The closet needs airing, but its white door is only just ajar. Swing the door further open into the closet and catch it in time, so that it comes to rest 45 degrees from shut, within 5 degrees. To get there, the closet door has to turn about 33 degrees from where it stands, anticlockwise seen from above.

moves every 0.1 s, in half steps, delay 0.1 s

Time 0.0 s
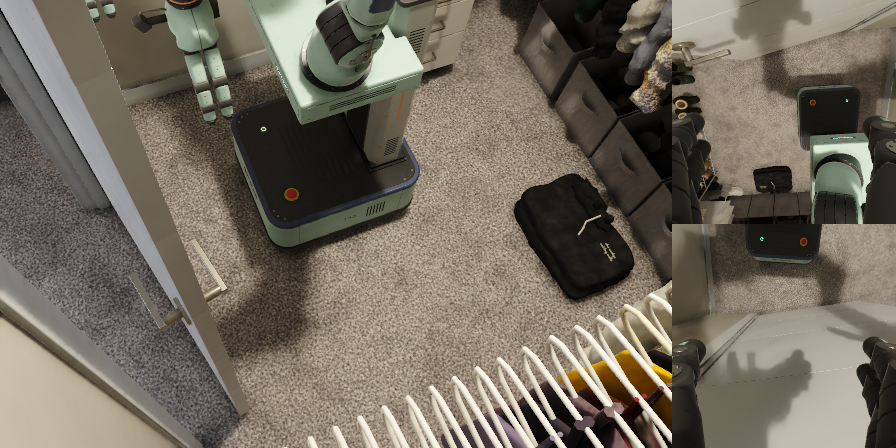C564 R392743498500600500537500407152t500408677i515590678m485590678e436687574 L451734436500600500463500593152t500592677i515409678m485409678e534680467

hold
L502500499t500496500i500504500m500504500
R501500502 L505502496502498499500t500493500i500508500m500508500
R501500504 L510506487504494500500t500490500i500510500m500510500
R502498506 L517512478507488502500t500490500i500510500m500510500
R505498509 L526520468510482503500t500491500i500510500m500510500
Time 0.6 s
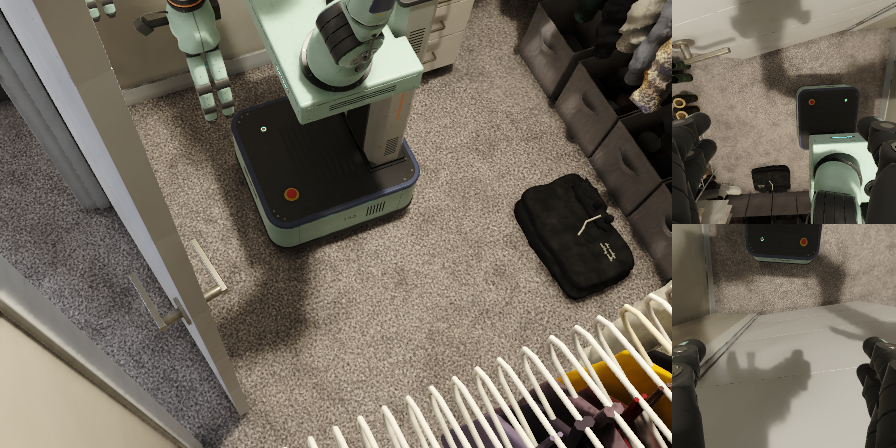C564 R392743499500600500537500407152t500408677i515590678m485590678e436687575 L453735434500600502460498592142t500583677i515419678m485419678e534680467

R507500512 L535524458512478504500t500493500i500510500m500510500
R508500516 L543530449517474504500t500494500i500504500m500504500
R510500520 L546534441519470504500t500494500i500504500m500504500
R511500524 L548536436519468504500t500501500i500502500m500502500
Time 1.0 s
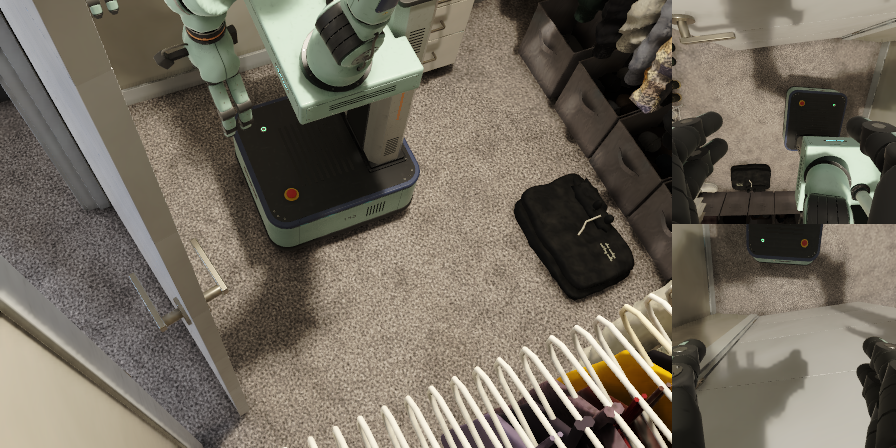C564 R394743501500600500537500407152t500408677i515590678m485590678e437685579 L461741425496599512445487583123t500574677i515428678m485428678e536680467

R512500525 L550536436519468504500t500494502i500510501m500510501
R513500527 L548538436519468505500t500501500i500502500m500502500
R513500529 L548540434519466505500t500497499
R513500529 L547540433519466504500t500496500i500503500m500503500
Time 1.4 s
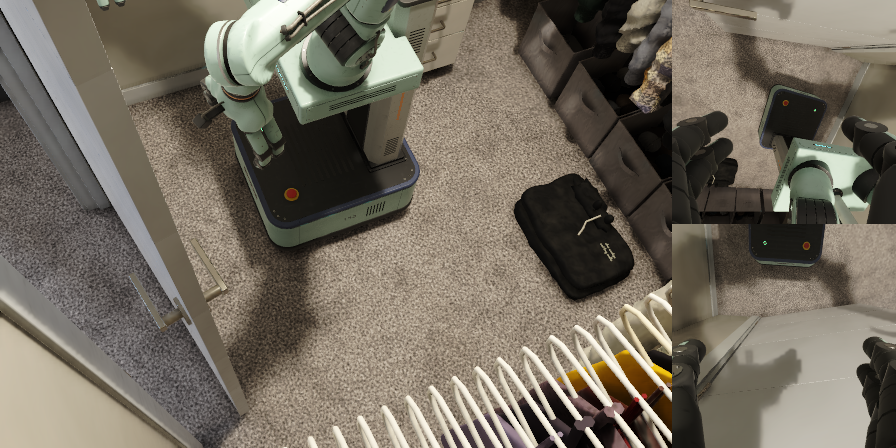C564 R396743507500600500537500407152t500408677i515590678m485590678e439683585 L471748412488596525428474565114t500571678i515434679m485434679e534681464

R513498529 L545538433519468504500t500486500i500511500m500511500
R512498530 L542538432520468503500t500500499i500499500m500499500
R513500529 L542540430520468503500
R513500529 L540542431519466505500t500507499
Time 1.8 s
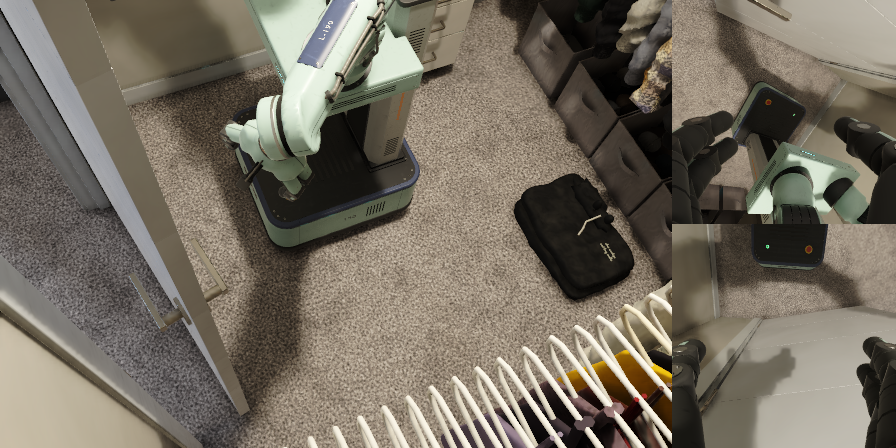C564 R399743513500600500537500407152t500408677i515590678m485590678e442681592 L480756398478591535416464541105t500565677i515437679m485437679e527684454

R514500531 L537542430519466505500
R514500531 L533540429519468504500
R513500529 L528542427519468504500
R513500529 L525542426519466504500
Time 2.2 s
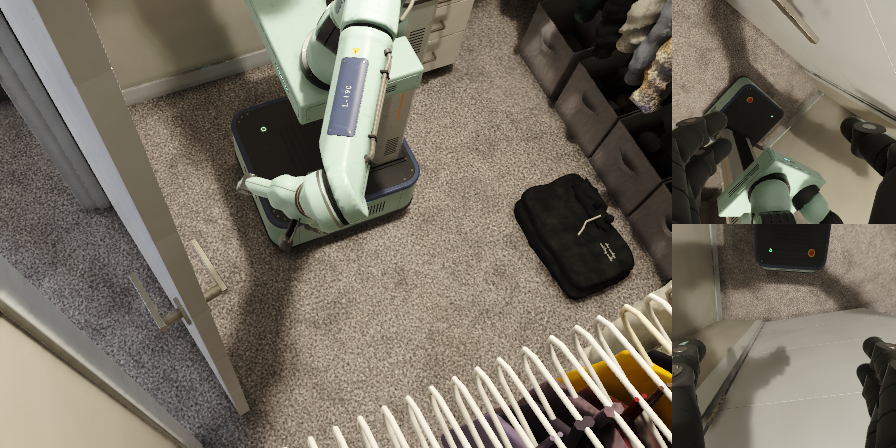C564 R402743519500600500537500407152t500408677i515590678m485590678e445680598 L487765383466584541411457514114t500569677i515433679m485433679e521692439

R513498529 L522542425519466504500
R515498528 L513542424519468505500
R513500529 L505542423519468505500
R513500529 L495540425519466504500
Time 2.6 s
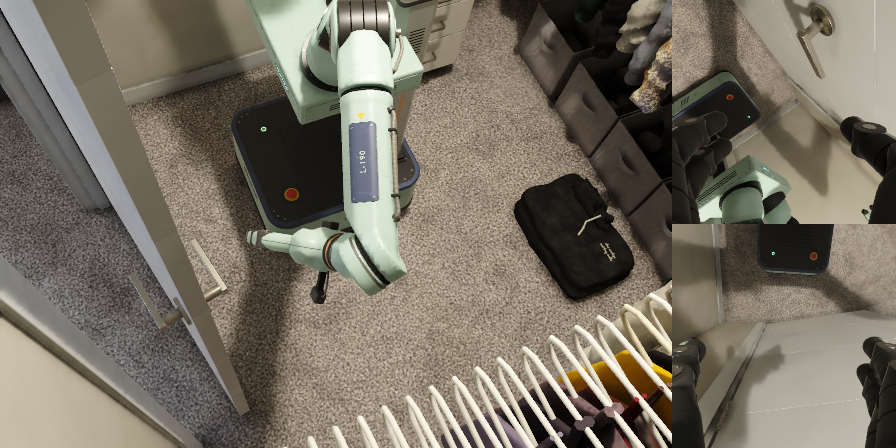C564 R405743525500600500537500407152t500408677i515590678m485590678e447679603 L491772369455578544412454490114t500569677i515433679m485433679e518702426

R513500529 L483538427519466504500
R513500529 L469534431519466505500
R513500527 L457532433519466505500
R509500524 L445526440519466505500
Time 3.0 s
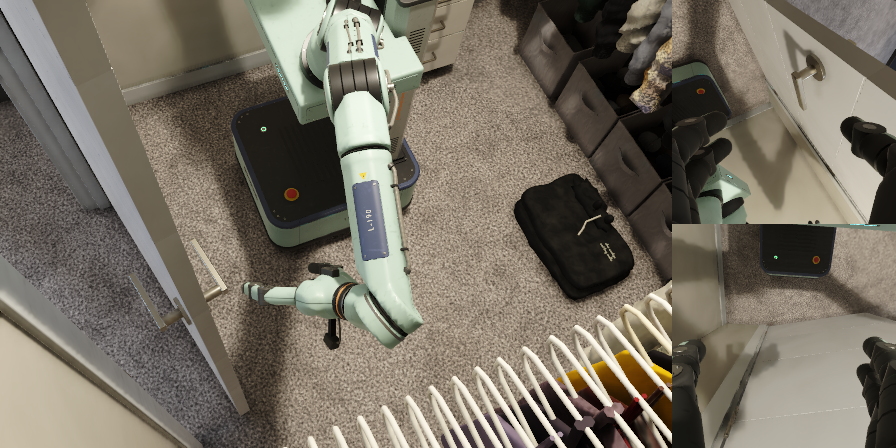C564 R408743531500600500537500407152t500408677i515590678m485590678e451678610 L486781352441569542420456459114t500569677i515433679m485433679e517724409

R509500524 L435518448519466505500
R508500521 L428512457519466504500
R509500518 L427510466517468504500
R506500515 L432506475515472505500
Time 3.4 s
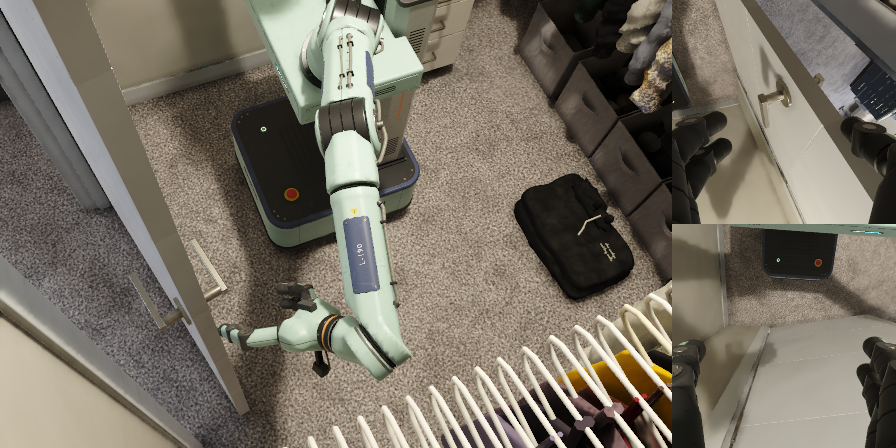C564 R410743536500600500537500407152t500408677i515590678m485590678e453678614 L473785341430562536433462436114t500569677i515433679m485433679e512735404

R505498513 L439502481512474504500
R504500511 L450498487510478503500
R503500507 L462498491508484503500
R501500504 L476498494505490502500
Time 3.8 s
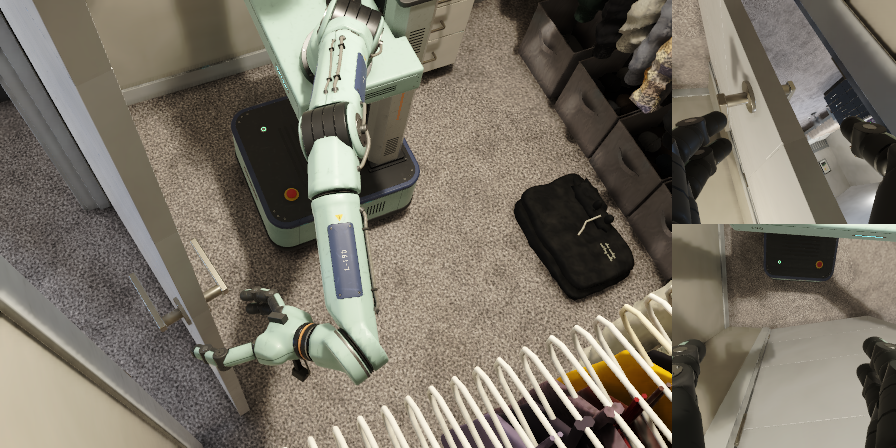C564 R411743538500600500537500407152t500408677i515590678m485590678e454678616 L462786337424557530445466424114t500569677i515433679m485433679e507735405

R503500501 L486500497503494501500
R501500502
L496498501
hold
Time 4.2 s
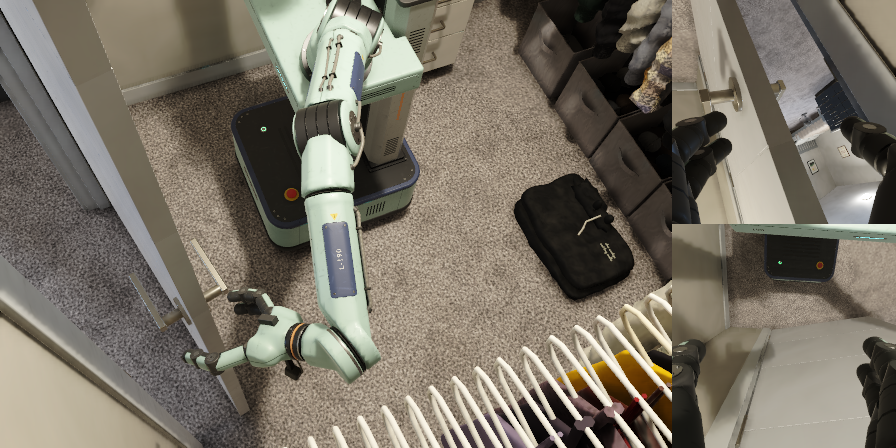C564 R411743539500600500537500407152t500408677i515590678m485590678e455678616 L459786336422556527449468420114t500569677i515433679m485433679e506734405

hold
hold
L494498511t500495500i500501499m500501499
L485500523t500492500i500504499m500504499
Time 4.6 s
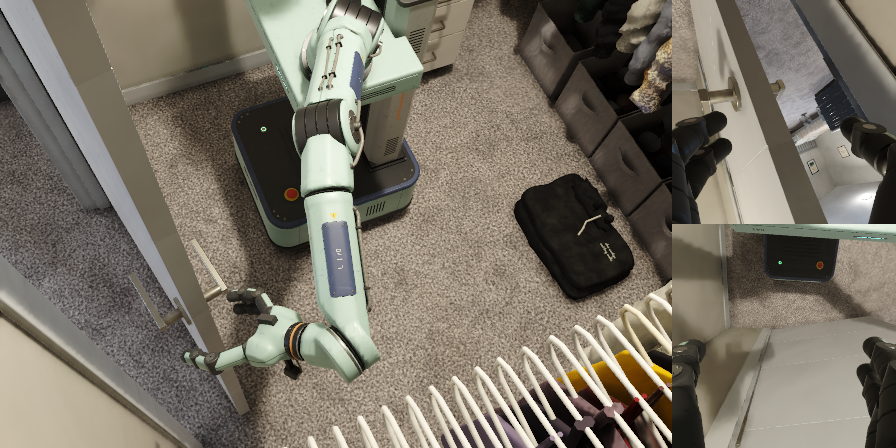C564 R411743539500600500537500407152t500408677i515590678m485590678e455678616 L459786337421556527449468420114t500569677i515433679m485433679e505734405

L474500538t500489500i500507500m500507500
L469500548t500490500i500509500m500509500
L468498551i500511500m500511500
L471498546t500496500i500512500m500512500
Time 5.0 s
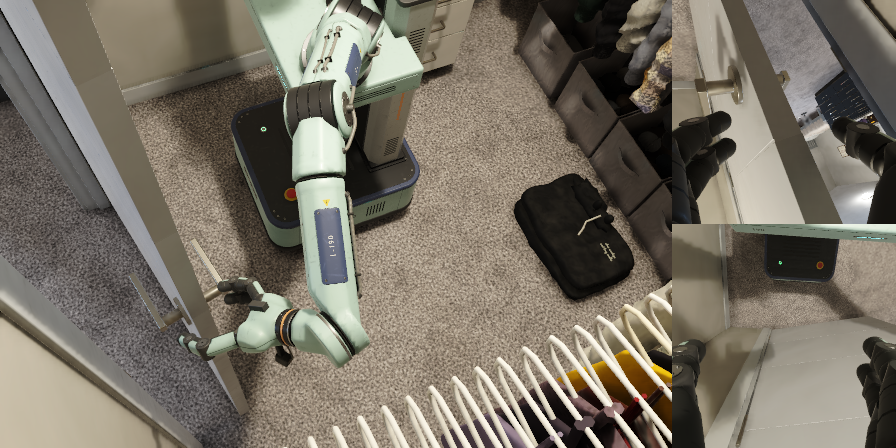C564 R411743539500600500537500407152t500408677i515590678m485590678e455678616 L453786345421555527450467420094t500558677i515440678m485440678e500722412

L479498534t500496500i500512500m500512500
L486500520t500495500i500512500m500512500
Lt500494500i500512500m500512500
L499500503t500492500i500512500m500512500
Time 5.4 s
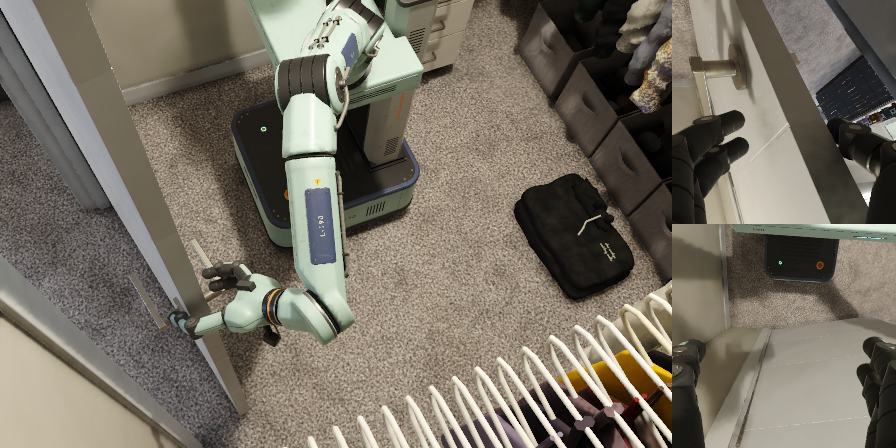C564 R411743539500600500537500407152t500408677i515590678m485590678e455678616 L449786351421556527450467420078t500553677i515453678m485453678e498718416

Lt500490500i500512500m500512500
Lt500501500i500512500m500512500
L503500501t500504500i500512500m500512500
L506500504i500512500m500512500
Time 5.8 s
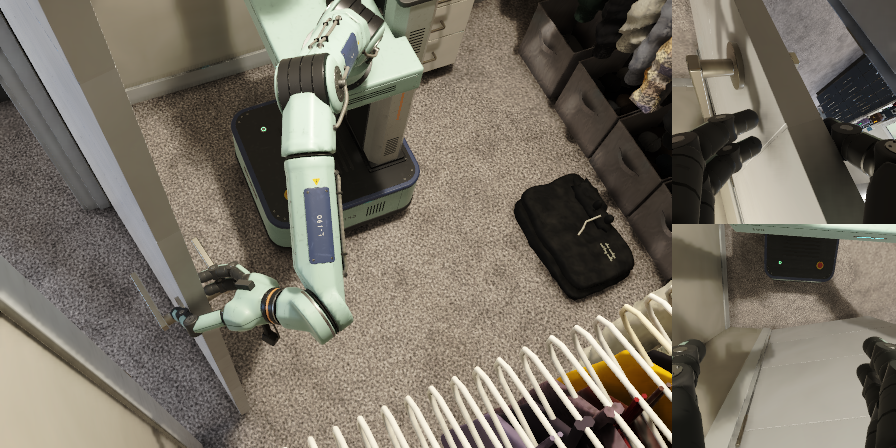C564 R411743539500600500537500407152t500408677i515590678m485590678e455678616 L449786351422556527449468420056t500546677i515467678m485467678e498718416

L512498508502498499500t500495500i500500499m500500499
L520498514t500490499i500499499m500499499
L534498521501498497500t500489499i500498499m500497499
L546498531501496497500t500490499i500501499m500501499
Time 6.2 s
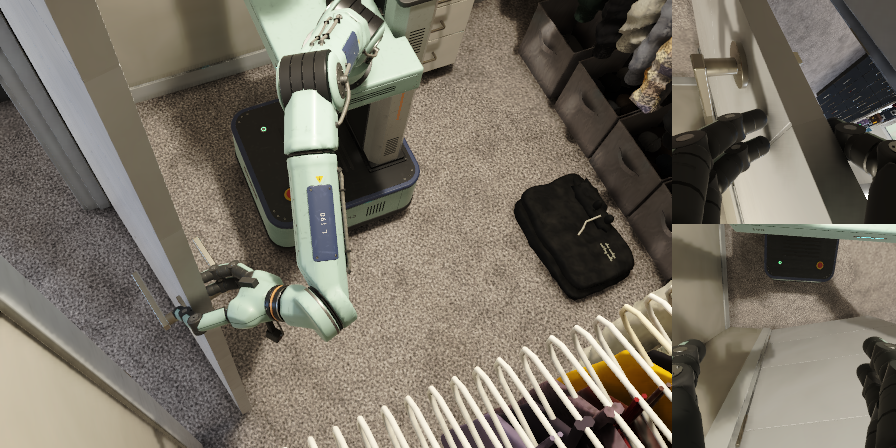C564 R411743539500600500537500407152t500408677i515590678m485590678e455678616 L452786353422556527450469419051t500546676i515472678m485472677e500715418

L558498540501494497500t500492499i500504499m500504499
L565498546503494497500t500493499i500505499m500505499
L573498551502496495500t500493499i500506499m500506499
L578496558502494495500t500492499i500507499m500507499
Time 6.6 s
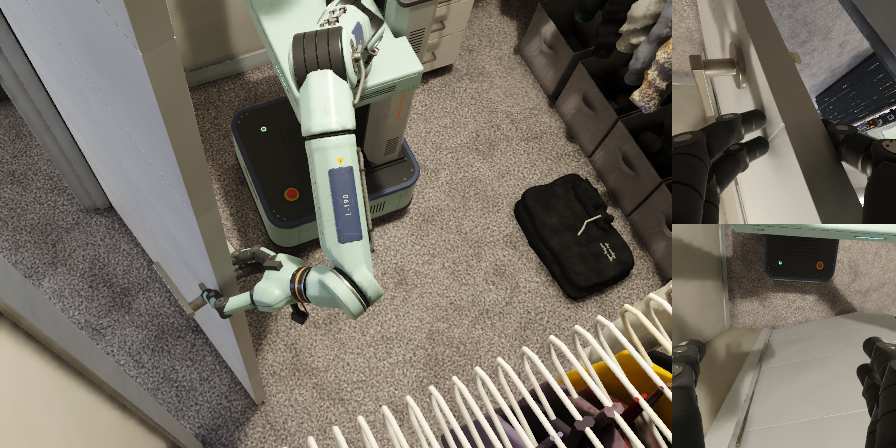C564 R411743539500600500537500407152t500408677i515590678m485590678e455678616 L464786362422557525453471417043t500540676i515474677m485474677e506706424

L580496563505494496500t500492499i500507499m500507499
L582496569505494496500t500491499i500508499m500508499
L581496570505492496500t500490499i500509498m500509498
L579496572505492496500t500490498i500510497m500510497
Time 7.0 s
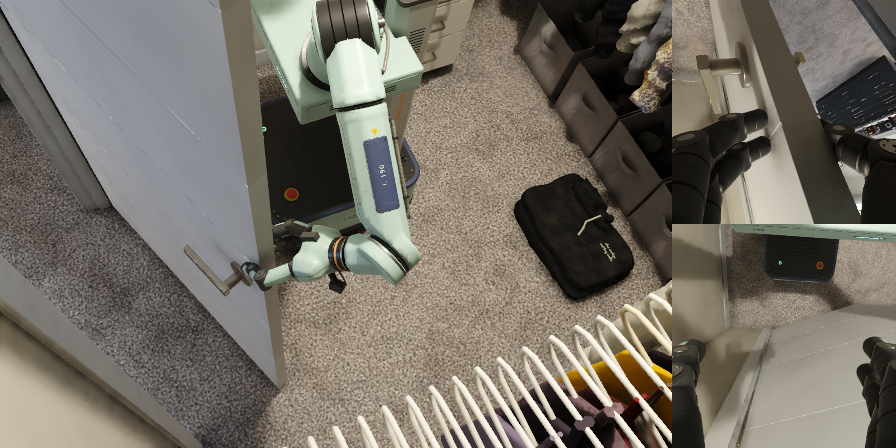C564 R411743539500600500537500407152t500408677i515590678m485590678e455678616 L481785375423559523456475414038t500536676i515476677m485476677e516696434

L578496575505494496500t500489498i500512497m500511497
L576496575505494496500t500488498i500512497m500512497
L573496579505492496500
L572496580503492497500
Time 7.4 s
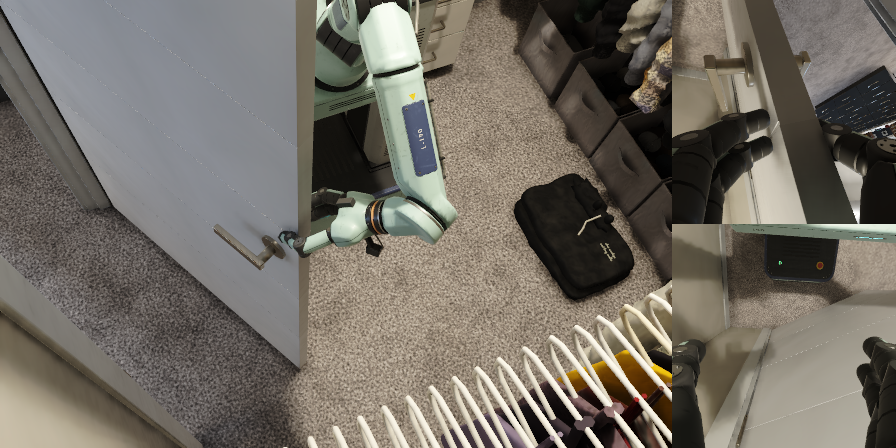C564 R411743539500600500537500407152t500408677i515590678m485590678e455678616 L497785391423560521460479411034t500535676i515478677m485478677e527688445

L570496582503494497500t500487497
L567496584505494496500
L564496582505492496500
L561496579505492496500
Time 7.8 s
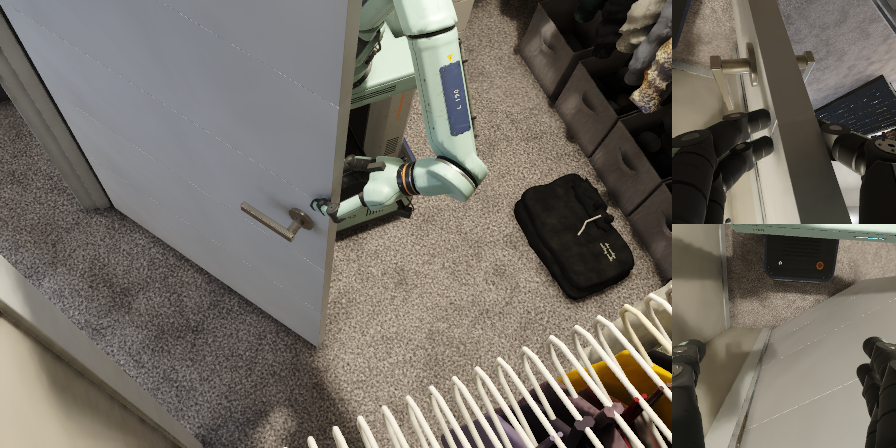C564 R411743539500600500537500407152t500408677i515590678m485590678e455678616 L510785409424562518464482408032t500534676i515479677m485479677e540683461

L556496577505494496500
L550496573506496498500t500487496i500512496m500512496
L542496565504496499500
L538496558504496499500e529496559
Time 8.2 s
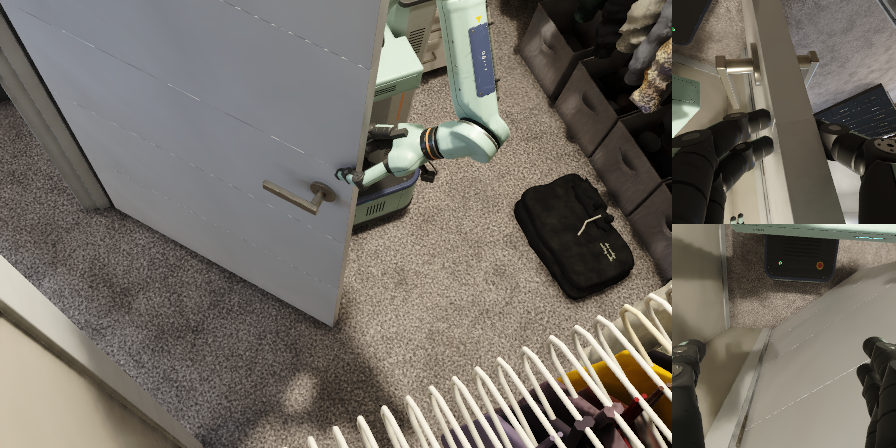C564 R411743539500600500537500407152t500408677i515590678m485590678e455678616 L521784425424563517468486406031t500534676i515479677m485480677e548681475

L531496548504496499500
L526496539
L519496527501498497500
L514496518501498497500
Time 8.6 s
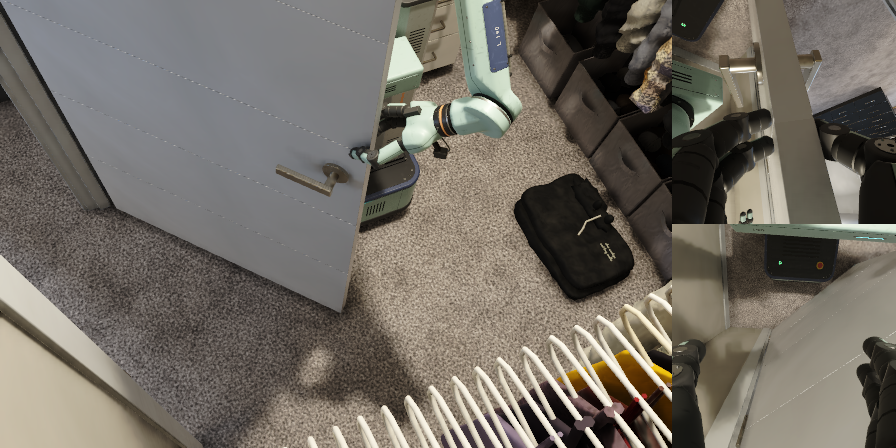C564 R411743539500600500537500407152t500408677i515590678m485590678e455678616 L526784435424563516470488405031t500534676i515480677m485480677e551680483

L510496509
L508496503
hold
hold
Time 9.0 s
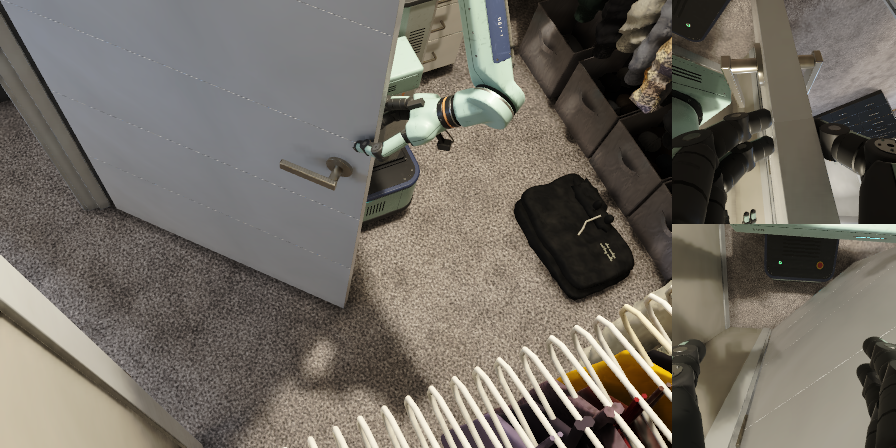C564 R411743539500600500537500407152t500408677i515590678m485590678e455678616 L528784438424563516471489405031t500533676i515480677m485480677e552680487

hold
L505498496t500493498i500506498m500505498
L509498495t500499500i500500501m500500501
L513498490t500501500i500499500m500499500
L517498489
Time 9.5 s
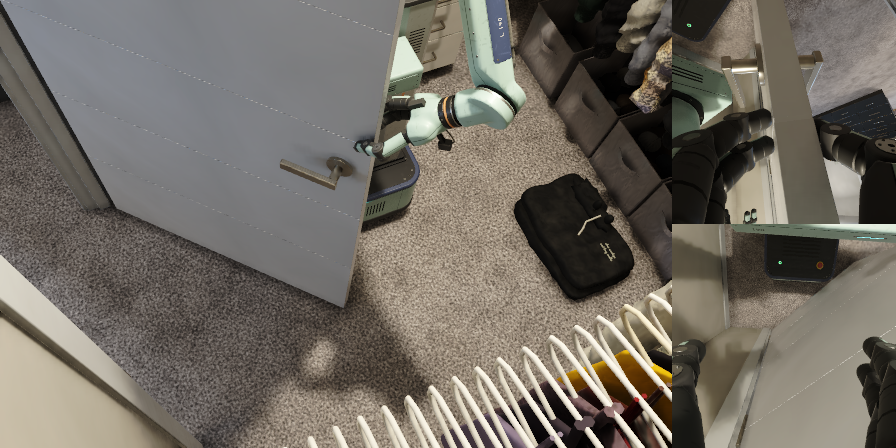C564 R411743539500600500537500407152t500408677i515590678m485590678e455678616 L529784438424563516471489405033t500535676i515479678m485479678e552680485

L523500487t500501499i500499499m500499499
L532500483t500501500
L545500478t500505500i500495500m500495500
L554500473t500509500i500487500m500487500e491508439
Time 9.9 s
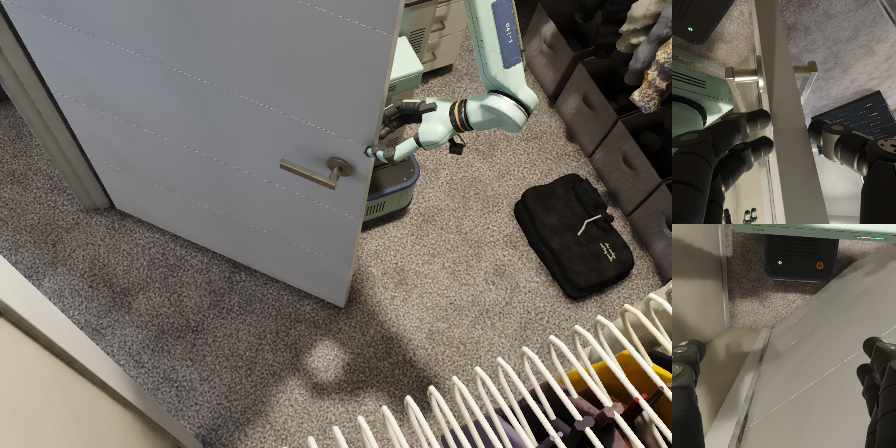C564 R411743539500600500537500407152t500408677i515590678m485590678e455678616 L536784434424563515471488405037t500537676i515477677m485477677e551681479

L548500475t500511501i500482501m500482501
L538500481t500512501i500482501m500482501
R500500500 L531500486t500512500i500485500m500485500
L528500489t500512500i500487500m500487500e528510500
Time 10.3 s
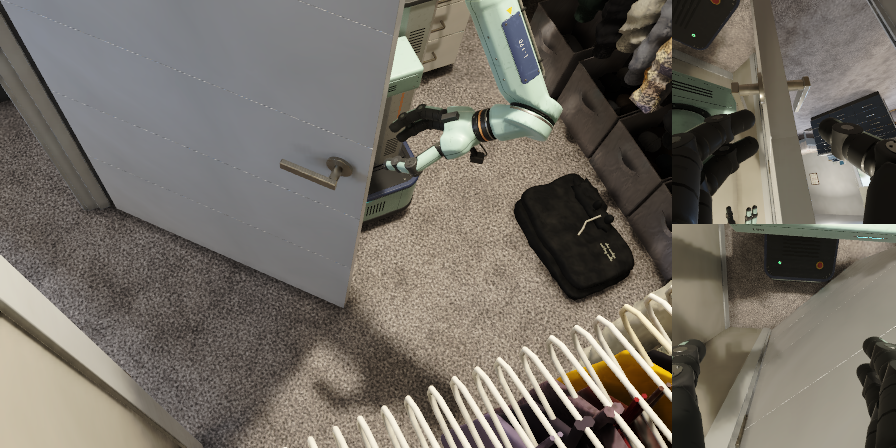C564 R411743539500600500537500407152t500408677i515590678m485590678e455678616 L545784430424563516471489405070t500551677i515457678m485457678e550683469

L524500489t500512500i500488500m500488500e543512518
L519500493t500511500i500488500m500488500e539510517
L509500496t500510500i500489500m500489500e520506507
Lt500505500
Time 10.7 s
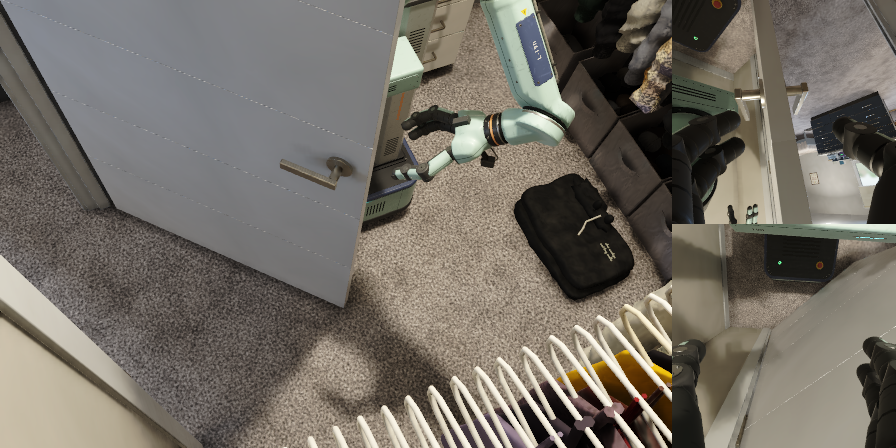C564 R411743539500600500537500407152t500408677i515590678m485590678e455678616 L549784429424563516471488405098t500564677i515443678m485443678e558685472

hold
Lt500499500
Lt500498500
Lt500497500
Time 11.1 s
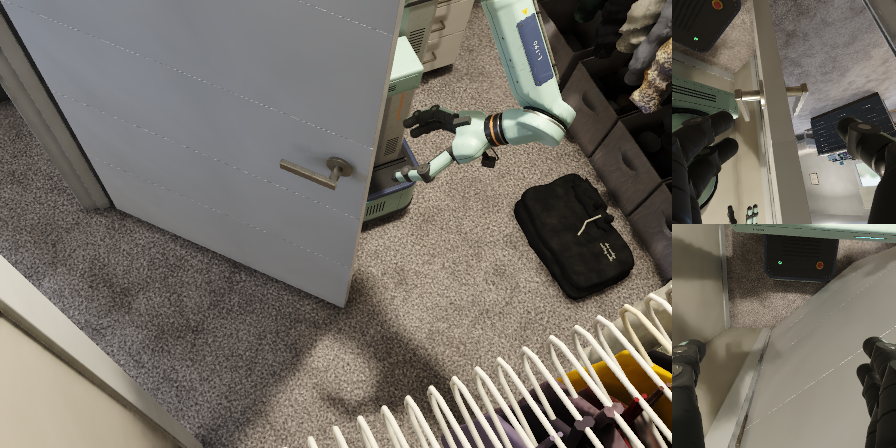C564 R411743539500600500537500407152t500408677i515590678m485590678e455678616 L549784429424563516471489405103t500565677i515440678m485440678e557685472

Lt500497500
hold
hold
Lt500499500
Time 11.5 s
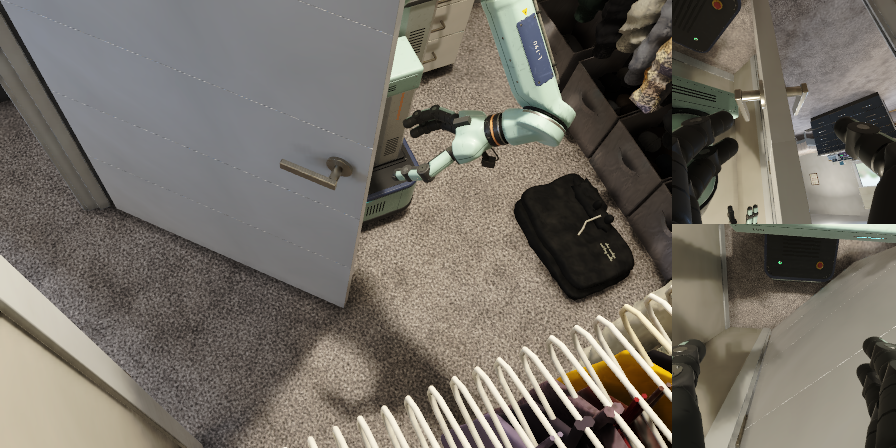C564 R411743539500600500537500407152t500408677i515590678m485590678e455678616 L549784429424563516471489405101t500563677i515440678m485440678e557685472

hold
hold
hold
hold
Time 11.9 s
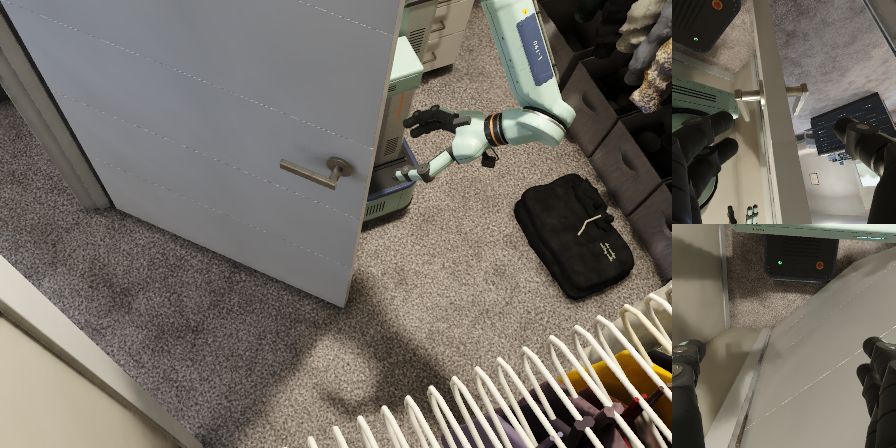C564 R411743539500600500537500407152t500408677i515590678m485590678e455678616 L549784429424563516471489405100t500563677i515440678m485440678e557685472

done
